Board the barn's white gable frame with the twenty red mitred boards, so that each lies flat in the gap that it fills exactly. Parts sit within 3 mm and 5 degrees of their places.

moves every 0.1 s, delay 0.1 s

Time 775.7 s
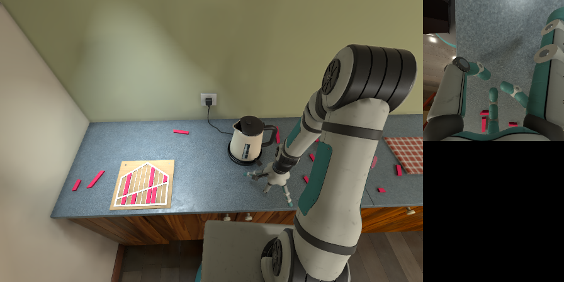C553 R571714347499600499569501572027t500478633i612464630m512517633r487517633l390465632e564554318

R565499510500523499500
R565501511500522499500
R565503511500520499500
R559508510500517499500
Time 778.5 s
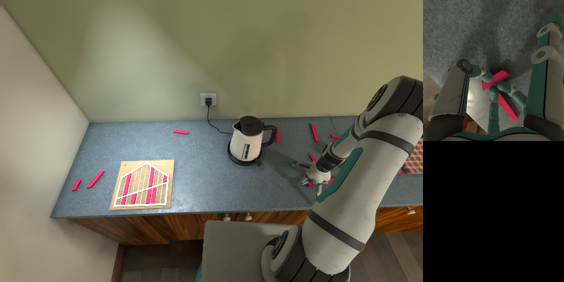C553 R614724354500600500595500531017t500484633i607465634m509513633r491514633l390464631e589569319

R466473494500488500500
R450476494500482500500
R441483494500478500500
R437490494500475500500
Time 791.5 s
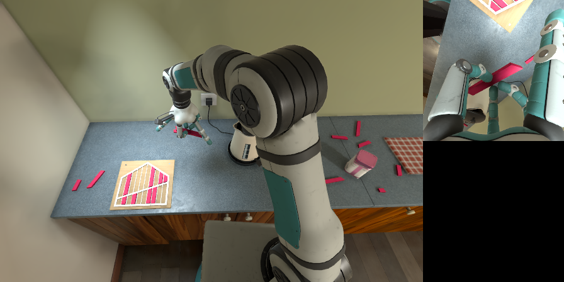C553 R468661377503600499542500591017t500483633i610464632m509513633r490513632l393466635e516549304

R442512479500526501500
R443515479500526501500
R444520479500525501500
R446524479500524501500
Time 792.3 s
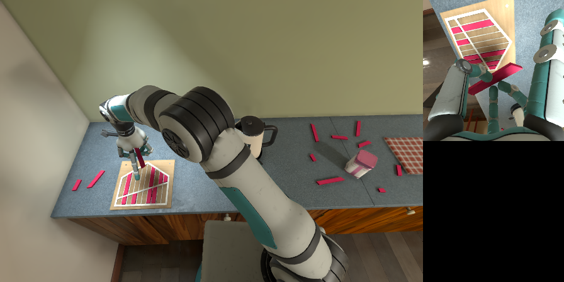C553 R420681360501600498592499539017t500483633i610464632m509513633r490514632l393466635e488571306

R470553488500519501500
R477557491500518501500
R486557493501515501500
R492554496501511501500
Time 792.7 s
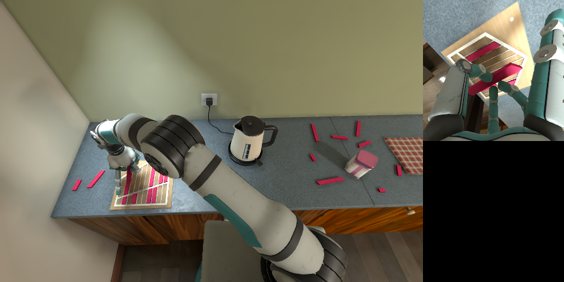C553 R408705356501600497599499512017t500483633i610464632m509513633r490514632l393466635e478590308

R497540498500506501500
R500525499
R501510499
hold
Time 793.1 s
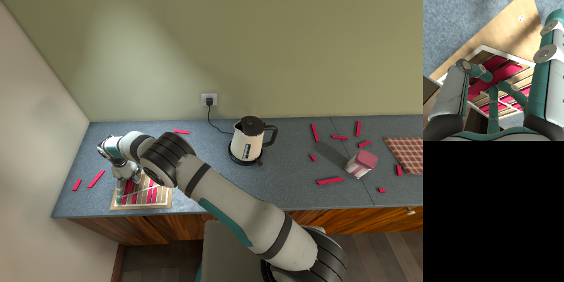C553 R406721355500600497600500504017t500483633i610464632m509513633r490514632l393466635e476600309

hold
hold
R502501500501501500500
R502502500
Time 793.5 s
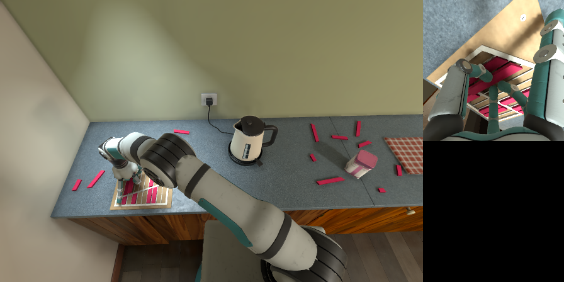C553 R406721355500600498600500503017t500483633i610464632m509513633r490514632l393466635e476600309

R502503499
R502503499l498499498
R501502499t500501500l499500499
R501501499t500499500m500501500r500501500l499500500
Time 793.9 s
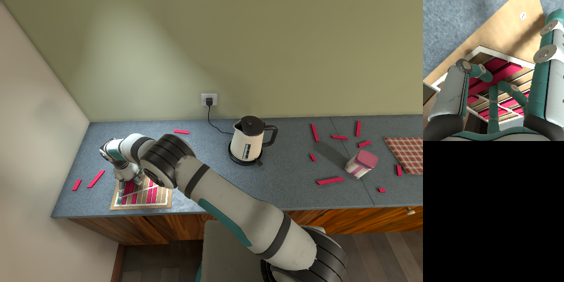C553 R406723355500600498600500503017t500483633i610464632m509513633r490514632l394466635e476601310

Rm501501500r499501500
Rt500498500
Rt500496500i501500499m503504500r497503500l497499497
Ri502499498l496498496
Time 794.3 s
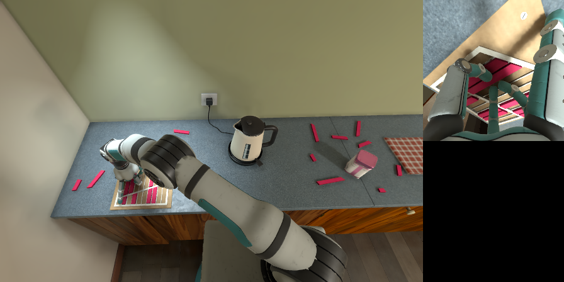C553 R406724355500600498600500503021t500481633i610464632m510515633r489515632l393466634e476601310

Rl495498496
R502496499i503499497
R503490498
R511483497l499500499
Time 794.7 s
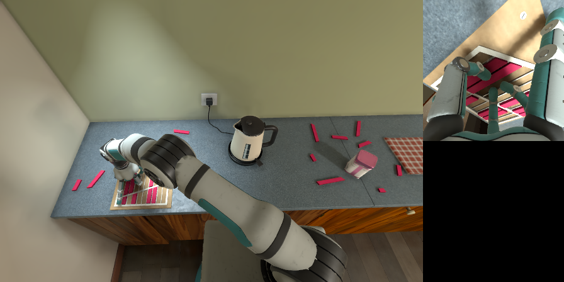C553 R407722355500600498600500503026t500479633i611464631m512517633r487517632l388464630e476599309

R524477494
R539475492500499500500i503499497
R553480489
R561487487
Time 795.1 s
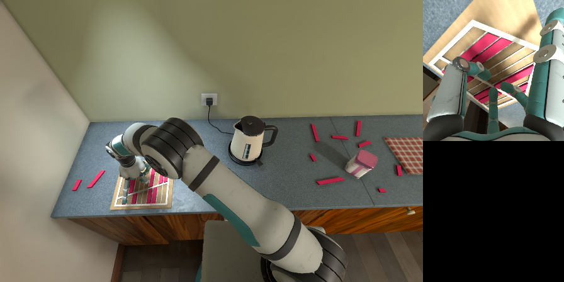C553 R422713352500600499600500504026t500479633i611464631m512517633r487517632l387464629e483581308

R563492486499499499500
R564496486499498499500
R564498486
R564499487500499500500
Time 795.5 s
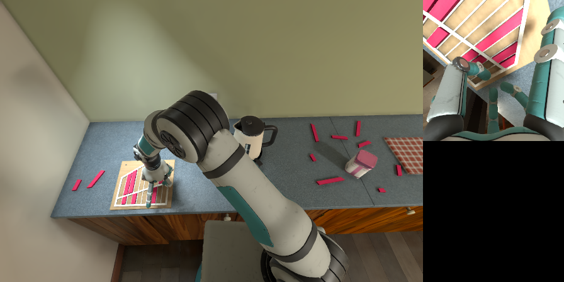C553 R449711347500600498600500506026t500479633i612464630m512517633r487517632l387464629e495566308

R565499487
R565499488501498499500
R564499489
R564500490500498499500
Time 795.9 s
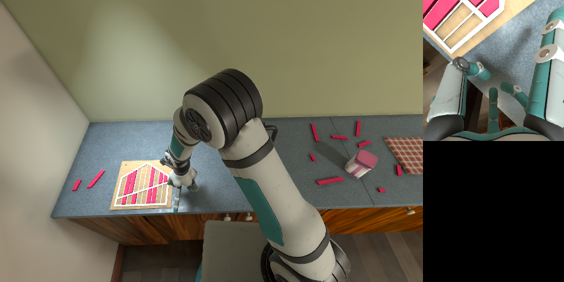C553 R477711342500600499600501508026t500479633i612464630m512517633r487517632l387464629e506557309

R564500491
R565499493501499500500
R565499494501498500500
R565499496
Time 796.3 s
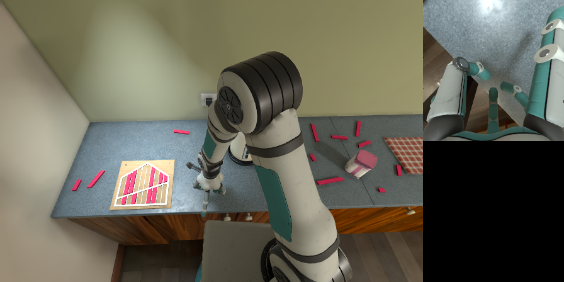C553 R504711339499600500599501510027t500479633i612464630m512518633r487517632l387464629e520552311

R565499498500498499500
R565500500501498499500
R565500503501498499500
R565499506
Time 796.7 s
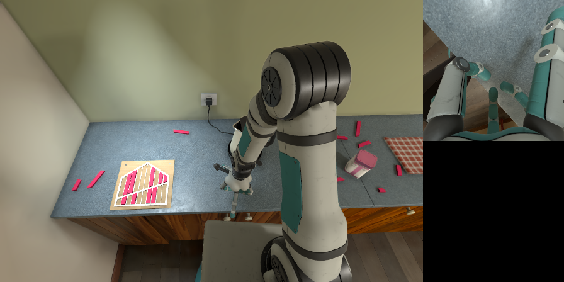C553 R532711339499600500599501513027t500479633i612464630m512518633r487517632l387464629e537550315

R564499509501499499500
R564499512501498499500
R564499515
R564499518500498499500
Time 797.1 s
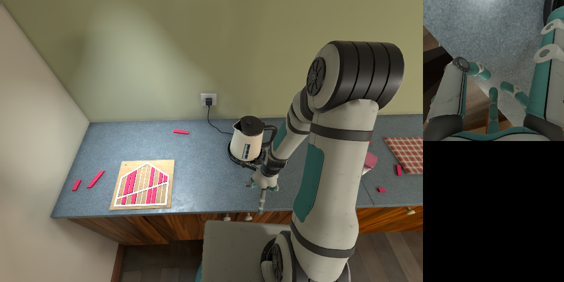C553 R559711344499600501599501515027t500479633i612464630m512518633r487517632l387464629e555550316

R563500521
R561500524501498499500
R559499528
R558499531500499500500
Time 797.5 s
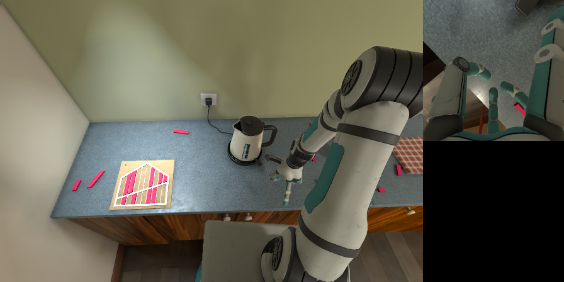C553 R585711354499600502598500518027t500479633i612464630m512518633r487517632l387464629e570555317

R557499533500499500500
R555500535501498499500
R552500537
R550501539
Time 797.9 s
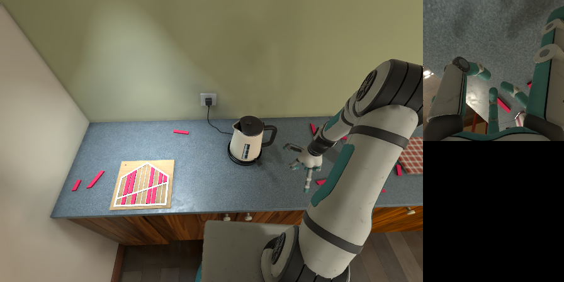C553 R608712369499600502598501520027t500479633i612464630m512518633r487517632l387464629e581563320

R548505540500499499500
R543511538
R535518532501499500500
R524521523
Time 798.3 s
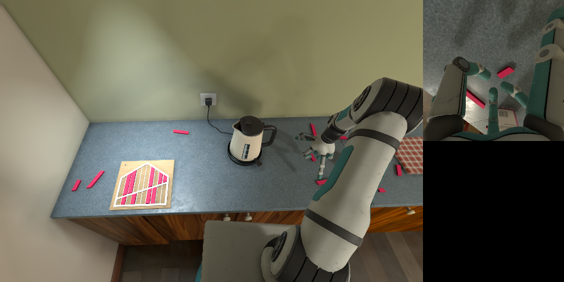C553 R627716386499600501598501522027t500479633i612464630m512518633r487517632l387464629e589579326

R512518512
R503512504
hold
hold
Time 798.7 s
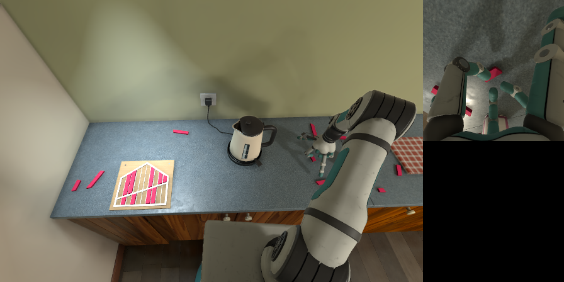C553 R630722389499600502598501522027t500479633i612464630m512518633r487517632l387464629e592586329

hold
hold
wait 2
R498499499
hold
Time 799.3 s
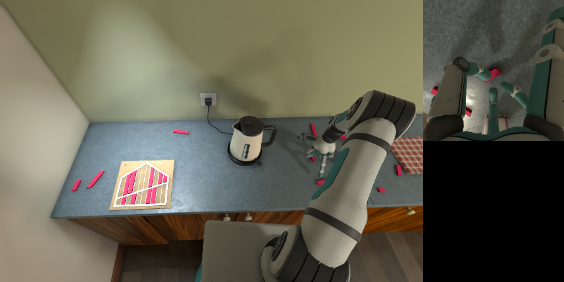C553 R630722389499600502598500522027t500479633i612464630m512518633r487517632l387464629e592586329

hold
hold
R499503499
R498507499
R498508499
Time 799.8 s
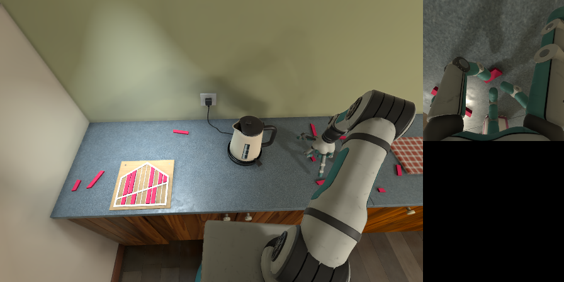C553 R630724389499600502598500522027t500479633i612464630m512518633r487517632l387464629e592587329

R499506499
R499504499
Rt500502500i501500499m499498500r501499500
R500500498t500505500m497495500r503496500
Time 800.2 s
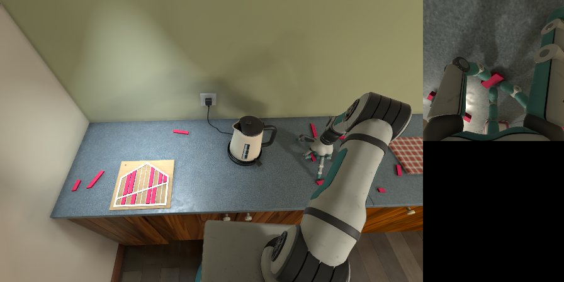C553 R629726389499600502598500522026t500479633i612464630m512518633r487517632l387464629e592588330

Rt500505500
Rt500505500m497495500r503496500
Rt500505500m497495499r503496500
Rt500501499m499499499r500500499
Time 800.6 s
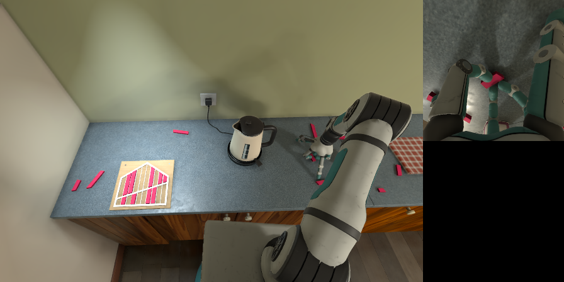C553 R630726389499600502598500522017t500483633i611464631m510513634r490514633l387464629e592588330

Ri500500499r500499499l502500502
R499499499m500498498l504501503
R499493498i499500500l504501504
R497485496
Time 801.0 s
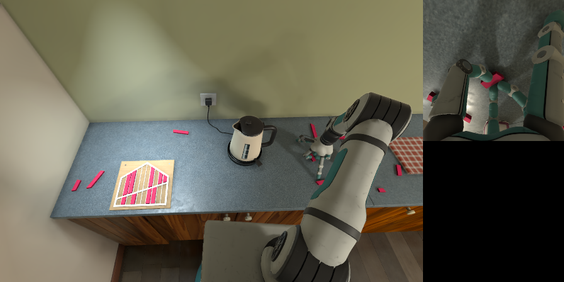C553 R629726389499600502598500522017t500483633i608465634m509513633r490513633l390464632e592587329

R490476489i502499498m500499499l503501502
R481471480l501500500
R469472470
R459477462l500500501
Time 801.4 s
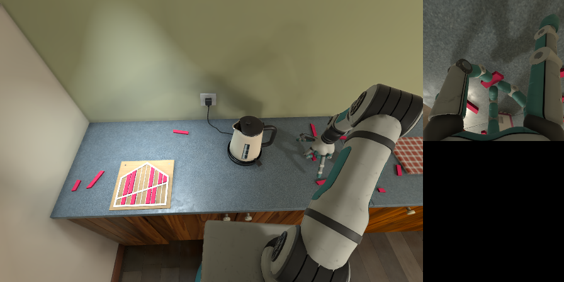C553 R624716383500600503598500522017t500483633i606465635m509513633r490513633l393465634e587573324

R452484459499501500500
R449490460
R447495463499502500500
R446497465
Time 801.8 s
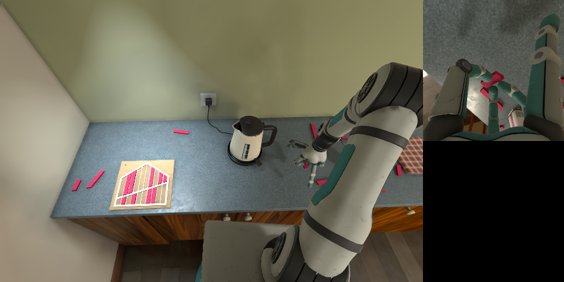C553 R603710366500600502598500521017t500483633i606465635m509513633r490513633l393465634e577559318

R444499468500501501500l499500499
R443499471500501501500
R442499474500502501500
R440499477m501499500l501500500
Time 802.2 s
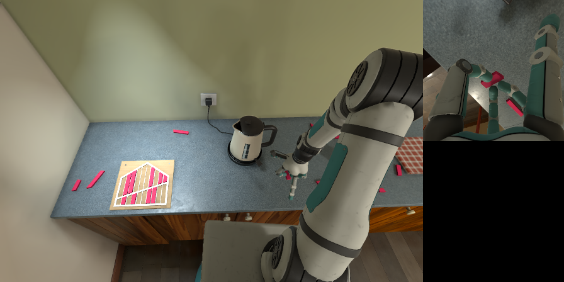C553 R579710353500600502598500518017t500483633i606465635m509513633r490513633l393465634e564552316

R439500480500501500500
R438500482500502500500
R438499485500502501500
R437499488
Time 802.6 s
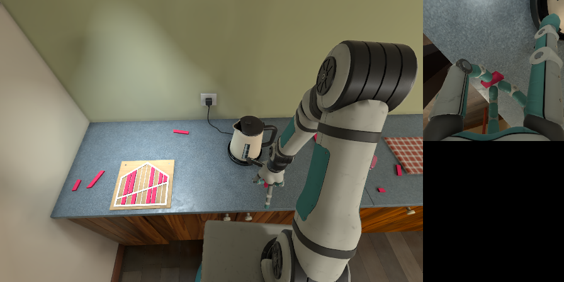C553 R552710345501600502599499516017t500483633i606465635m510513633r490513633l394465634e548549315

R437500490500502501500
R436500492
R436499494500502501500
R436499495
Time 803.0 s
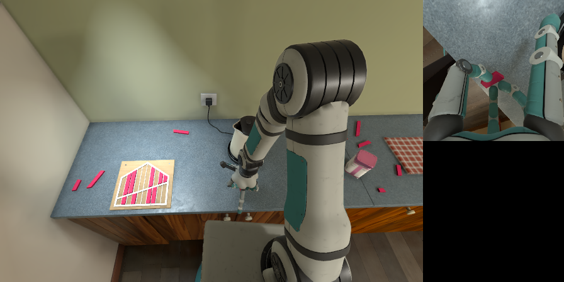C553 R525710341501600503599499513017t500483633i606465635m510513633r490513633l394465634e530549312

R436499496500502501500
R435500498
R435500499499502501500
R436499499
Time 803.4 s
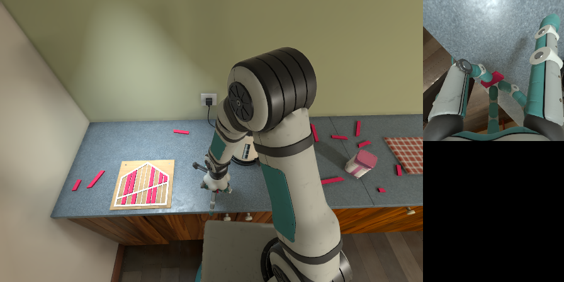C553 R497710340501600503599499511017t500483633i606465635m510513633r490513633l394465634e514552308

R436499500500501501500
R436499500500502501500
R436499499500502501500
R436499497
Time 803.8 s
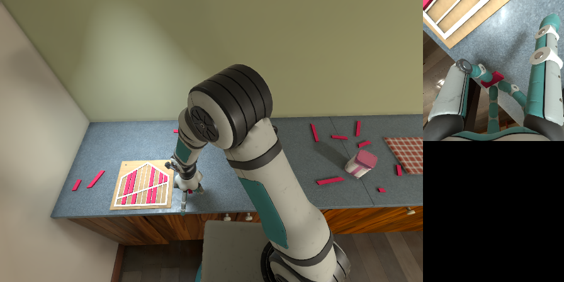C553 R469710340501600502600499508017t500483633i606465635m510513633r490513633l394465634e501557305

R436499496500501501500
R437499496500502501500
R437500495
R438501493500501501500
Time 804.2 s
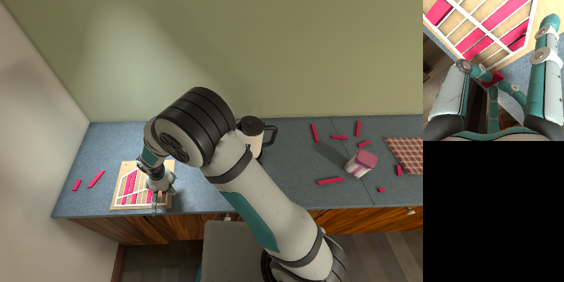C553 R441710338501600502600499506017t500483633i606465635m510513633r490513633l394465634e489566301

R438504491500501501500
R441508489
R451516489500501501500
R463521491
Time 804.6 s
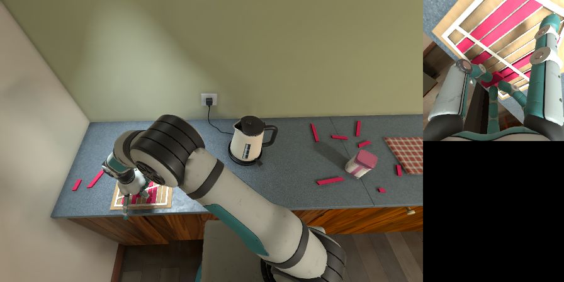C553 R415713335501600502600499504017t500483633i606465635m510513633r490513633l394465634e477580298

R479519494
R492514497
R499507499
hold
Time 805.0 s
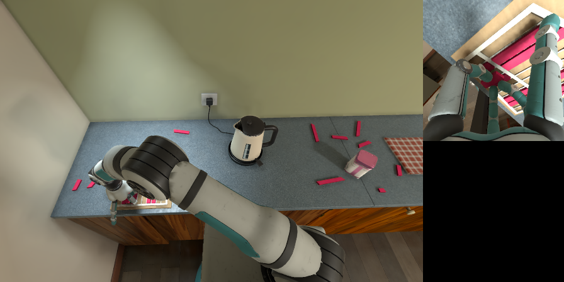C553 R407721332501600502600499504017t500483633i606465635m510513633r490513633l394465634e473588298

hold
hold
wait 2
R503499499
hold
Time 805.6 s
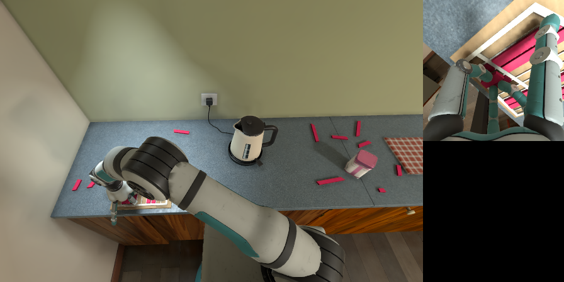C553 R407721333500600502600500504017t500483633i606465635m510513633r490513633l394465634e474588298

hold
hold
R501500500501501500500
R502502500
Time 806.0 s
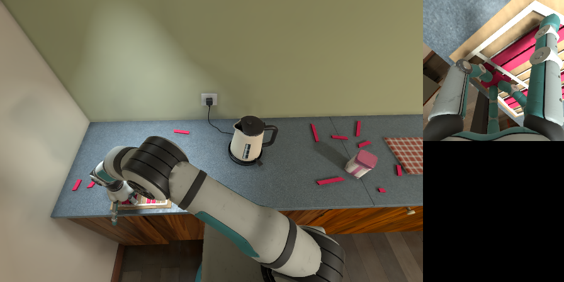C553 R407721333500600502600500503017t500483633i606465635m510513633r490513633l394465634e473588298

R502504499500501500500
R502504499i503499498
R501503499t500501500i501500499
R501502499t500499500i499500500m500501500r500501500
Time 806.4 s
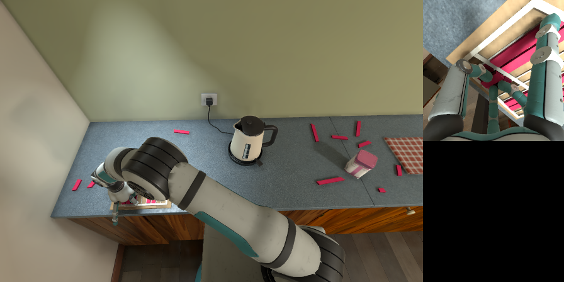C553 R407723333500600502600500502017t500483633i607465634m510513633r490513633l394465634e473589298

Ri499500501m501501500r499501500
Rt500498500i497501502
Rt500498500m501502500r499502500
Rt500496500i499500501m502503500r498503500
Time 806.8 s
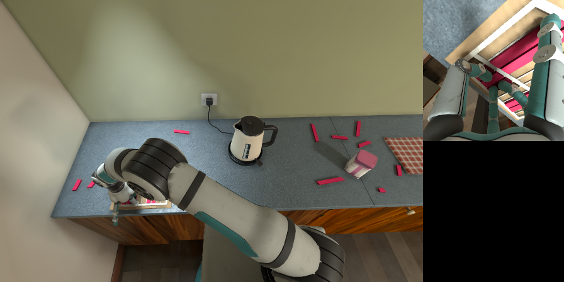C553 R407724333500600502600500502020t500481633i605466636m511514633r489514633l394465634e473589299

Ri501500500m502503500r498503500
hold
R504494499i501500500
R508486500
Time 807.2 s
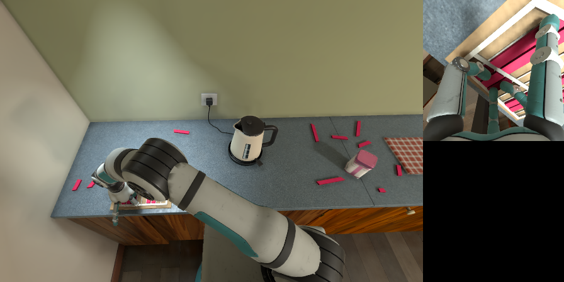C553 R408723333500600502600500502026t500478633i605466636m512517633r488517633l394465634e473588298

R522479502500497500500i503499498l498499499
R540477503500494500500i505498496l496499497
R555482505500492500500i505498495l495499496
R562489506500490500500i504499496l496499497
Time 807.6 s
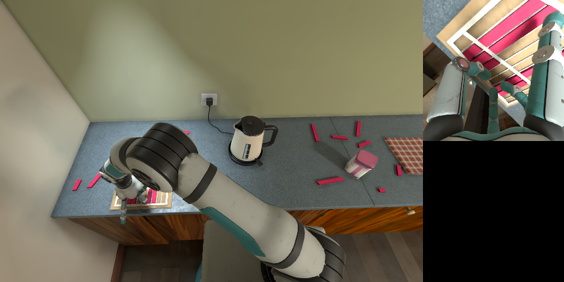C553 R423715334500600502599500510027t500478633i609464633m513517633r487517633l391464632e481575299

R564495506500489500500
R565498506500488500500l499499499
R565499506500488499500
R565499506500487499500
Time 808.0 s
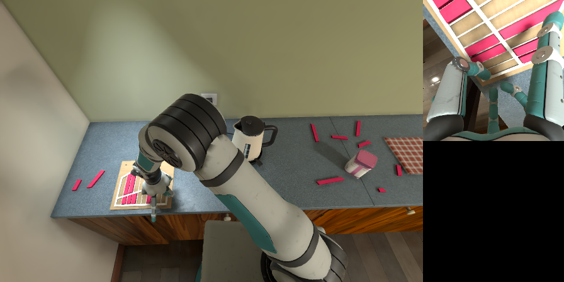C553 R451714337499600502596500527027t500478633i608465633m513517633r487517633l389464631e493563303

R564499506500486499500l498500498
R565499506500486499500
R565499506500486499500
R565499505500485500500l496499496
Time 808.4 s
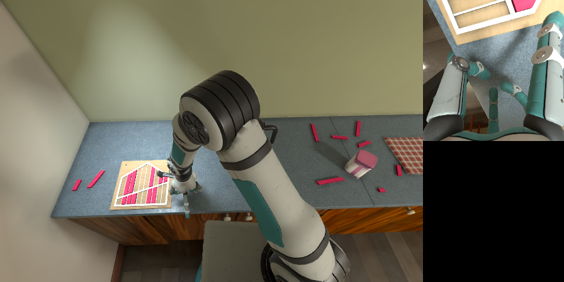C553 R478714340499600502588500547027t500478633i608465633m513517633r487517633l390464632e506557309

R564499505500484500500
R565499506500484499500
R565499506500484499500
R565500505500484499500l497499497
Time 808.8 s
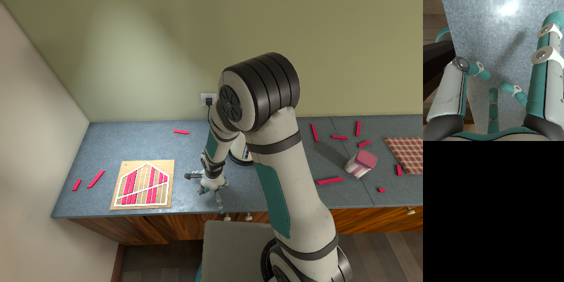C553 R506714343498600501575501566027t500478633i608465633m513517633r487517633l389464631e521554315

R564500505501484499500
R564499506501484500500
R565499506500484500500
R566500506500483499500l498499498
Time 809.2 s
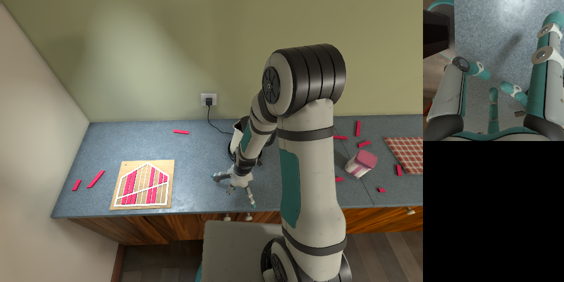C553 R533714345497600501557501582027t500478633i608465633m513517633r487517633l388464630e539553319

R565500506500483499500
R565500506500484499500
R565500506500484499500l500500499
R565500506500484499500
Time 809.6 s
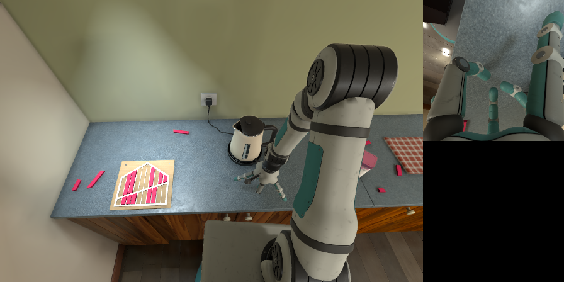C553 R561714348497600501536500593027t500478633i608465633m513517633r487517633l387463629e557553319

R565499507500485499500
R566499507500485499500l497499497
R566499507500486499500l496499496
R565500507500486499500l496499496
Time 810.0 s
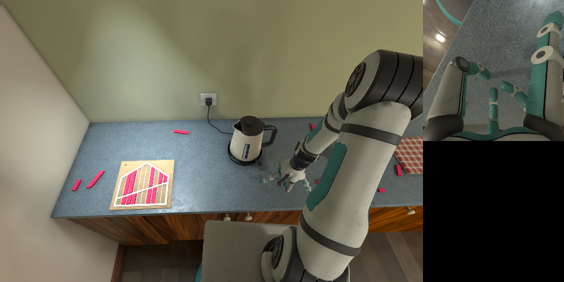C553 R589714351497600500514500599027t500478633i608465633m513517633r487517633l390464632e574556317

R565500507500486499500l496499496
R565499507500487499500
R564500507500488499500
R564502507500489499500
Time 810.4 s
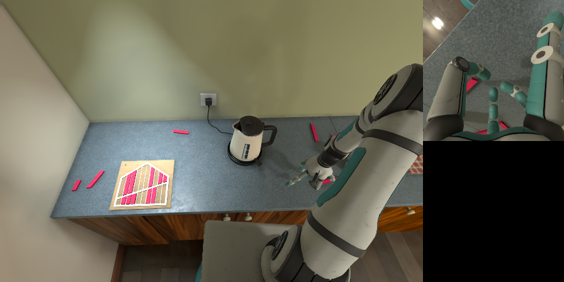C553 R616714354497600500495500600027t500478633i608465633m513517633r487517633l389464631e588562315

R561507506500490499500
R556513505500491499500
R540517503500494499500
R521517501501497499500
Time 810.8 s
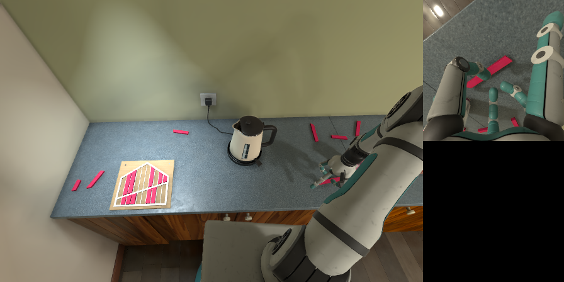C553 R639720356497600499482500598027t500478633i608465633m513517633r487517633l389464631e599574315

R507511501
hold
hold
hold
